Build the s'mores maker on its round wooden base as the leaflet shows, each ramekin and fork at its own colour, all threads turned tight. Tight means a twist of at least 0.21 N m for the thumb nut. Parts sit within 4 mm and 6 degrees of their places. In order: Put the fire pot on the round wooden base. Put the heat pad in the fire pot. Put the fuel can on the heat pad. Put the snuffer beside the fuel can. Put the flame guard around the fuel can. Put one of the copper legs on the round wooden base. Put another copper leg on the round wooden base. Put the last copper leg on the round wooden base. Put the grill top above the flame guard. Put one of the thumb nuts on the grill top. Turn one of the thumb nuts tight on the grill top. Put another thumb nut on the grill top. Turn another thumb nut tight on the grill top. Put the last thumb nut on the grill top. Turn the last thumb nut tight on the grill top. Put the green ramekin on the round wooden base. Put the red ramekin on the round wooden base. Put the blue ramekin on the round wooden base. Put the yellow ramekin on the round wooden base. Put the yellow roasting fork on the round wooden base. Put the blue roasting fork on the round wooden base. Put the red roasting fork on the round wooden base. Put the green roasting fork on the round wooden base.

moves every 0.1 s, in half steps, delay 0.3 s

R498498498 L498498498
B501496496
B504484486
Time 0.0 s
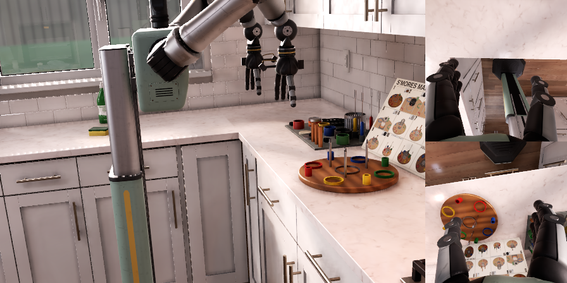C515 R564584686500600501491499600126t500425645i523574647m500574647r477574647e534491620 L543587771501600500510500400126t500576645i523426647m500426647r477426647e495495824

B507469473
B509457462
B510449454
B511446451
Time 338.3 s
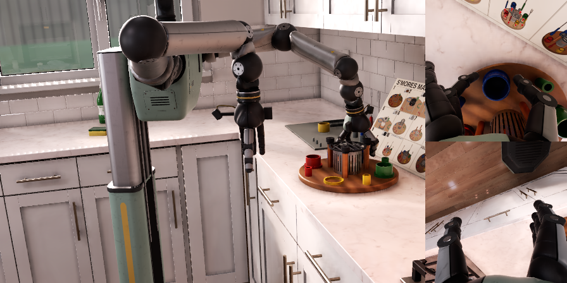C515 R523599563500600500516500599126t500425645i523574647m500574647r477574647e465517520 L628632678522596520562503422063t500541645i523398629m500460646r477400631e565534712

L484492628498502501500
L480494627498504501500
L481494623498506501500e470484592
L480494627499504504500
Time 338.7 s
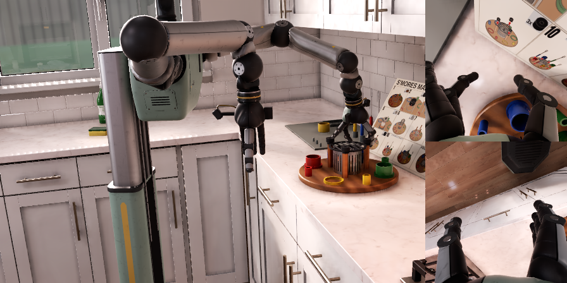C515 R523598564500600500516500599126t500425645i523574647m500574647r477574647e465517520 L631630704520596520565502424065t500542645i523398629m500460646r477399631e565531733

L480494627497504503500e461504587
L481494625497504503500e458516584
L480496627497504505500e457510572
L481494629497502505500e460510560
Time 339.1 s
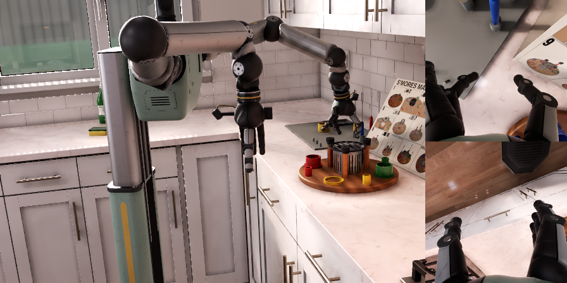C515 R523599563500600500516500599126t500425645i523574647m500574647r477574647e465518520 L627629732518597518562503422065t500542645i523398629m500460646r477399631e558527756

L482494626497502503500e464516551
L482494626497502503500e469516542
L483494624497502505500
L483494624
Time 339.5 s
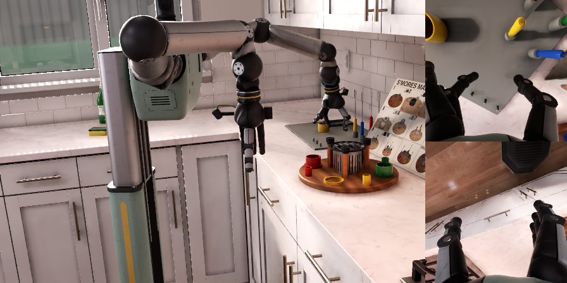C515 R523598564500600500516500599126t500425645i523574647m500574647r477574647e465517520 L623628760516598514560502420065t500542645i523398629m500460646r477399631e548529773

L487496600499502504500
L489496574e500512502
L495496536500500500500e500514502
L496496509
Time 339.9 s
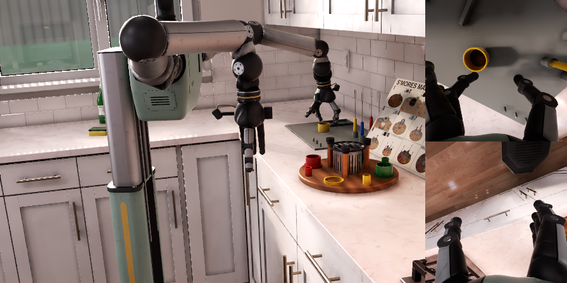C515 R523598564500600500516500599126t500425645i523574647m500574647r477574647e465517520 L620628787512599512559502419065t500542645i523398629m500460646r477399631e541532781

hold
hold
hold
hold
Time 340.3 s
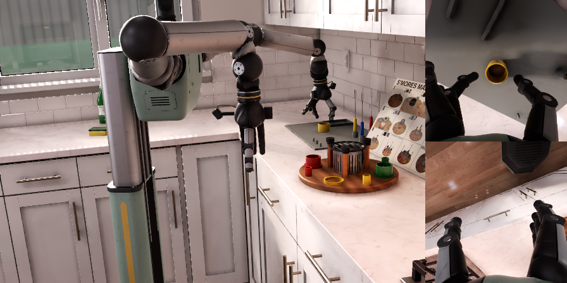C515 R523598564500600500516500599126t500425645i523574647m500574647r477574647e465518520 L618627798511599511558502419065t500542645i523398629m500460646r477399631e540534783

L499498498
hold
L497498497
hold
hold
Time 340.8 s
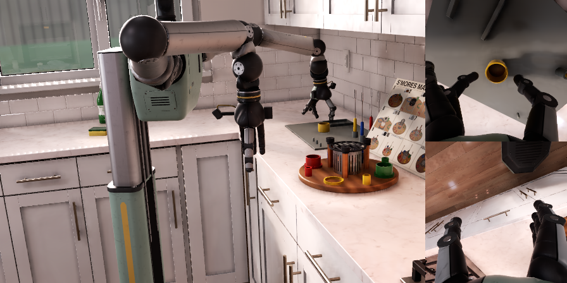C515 R523598564500600500516500599126t500425645i523574647m500574647r477574647e465517520 L618627797511599511558503419065t500542645i523398629m500460646r477399631e540534783

hold
L498516500
L498532501
L498538500
L499532498
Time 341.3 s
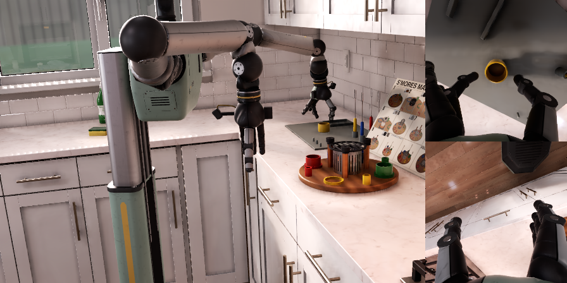C515 R523598564500600500516500599126t500425645i523574647m500574647r477574647e465517520 L618627797511599511558503419065t500542645i523398629m500460646r477399631e540534783

L498518500500500500500
hold
hold
hold
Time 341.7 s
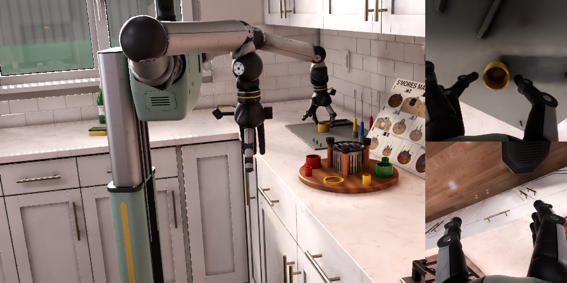C515 R523598564500600500516500599126t500425645i523574647m500574647r477574647e465517520 L618635797511599511558503419065t500542645i523398629m500460646r477399631e541538782

hold
Lt500498500m500502500r500498498
Lt500495500m500505500
Lt500491500m500509500
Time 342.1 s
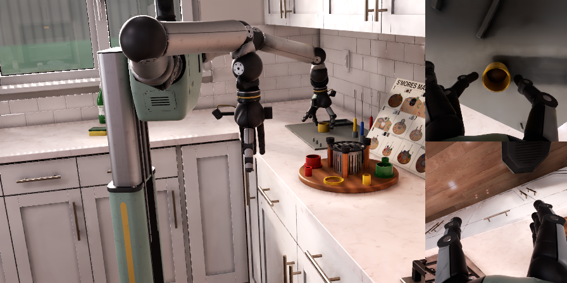C515 R523598564500600500516500599126t500425645i523574647m500574647r477574647e465518520 L618636797511599511558503419065t500542645i523398629m500460646r477399631e541538781

Lt500489500m500511500
Lt500499500m500501500
Lt500495500i500501502m500508499r500498498
Lt500490498i500503503m500516496r500501501
Lt500483496i500506505m500526492r500504503
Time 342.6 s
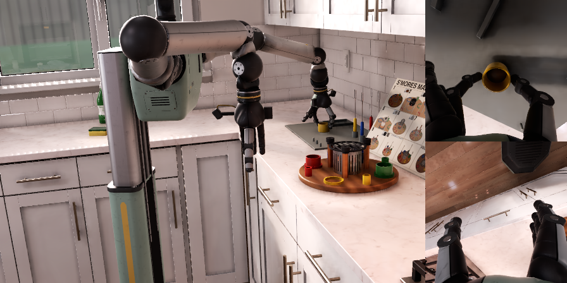C515 R523598564500600500516500599126t500425645i523574647m500574647r477574647e465517520 L618636797511599511558503419048t500534645i523398629m500468647r477400632e541538781

Li500506505m500523493r500506505
Lt500482496i500506505m500524493r500507505
Li500506505r500507505
Li500507505
Li500507505r500505503
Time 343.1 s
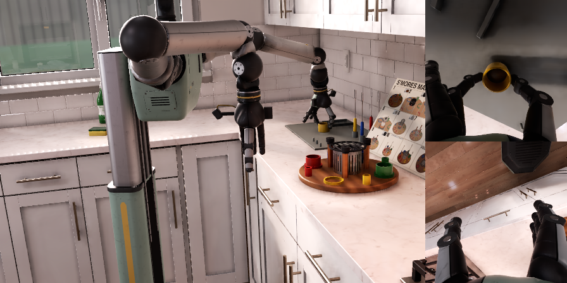C515 R523598564500600500516500599126t500425645i523574647m500574647r477574647e465517520 L618636797511599511558503419044t500533645i523403633m500471646r477404635e541538781

L495494495
L487484470i500504503r500504502
L478472441i500502501r500504502
L469466410500498500500i500500499r500504502
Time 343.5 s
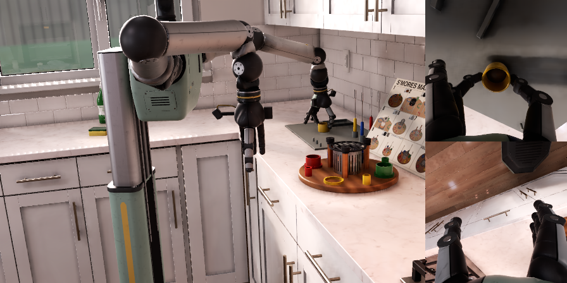C515 R523598564500600500516500599126t500425645i523574647m500574647r477574647e465517520 L618636797511599511558503419044t500532645i523410639m500470646r477411640e541538781

L462468389r500505502
L458474382
L458478380498498500500r500504502
L458482380e517484484
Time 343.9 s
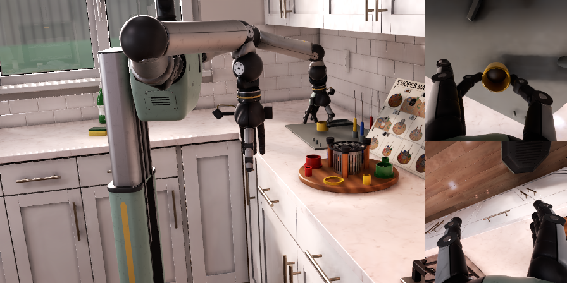C515 R523598564500600500516500599126t500425645i523574647m500574647r477574647e465517520 L614631785511599511559503419044t500532645i523415643m500470646r477416642e537535785

L458484380
L459484378
L460486380e540480455
L459486378e545470445
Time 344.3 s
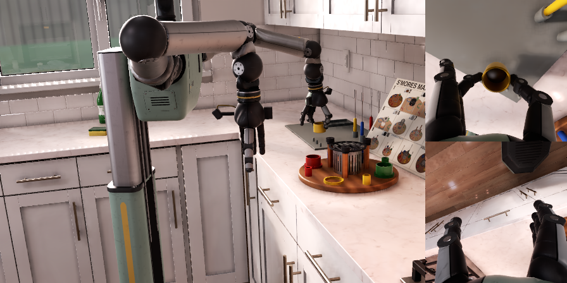C515 R523598564500600500516500599126t500425645i523574647m500574647r477574647e465517520 L606627759512599511560502420044t500532645i523417643m500470646r477421645e537532785

L458486380e547476438
L459486378e547468427
L460486382e544466425
L462486383498502500500e543466414
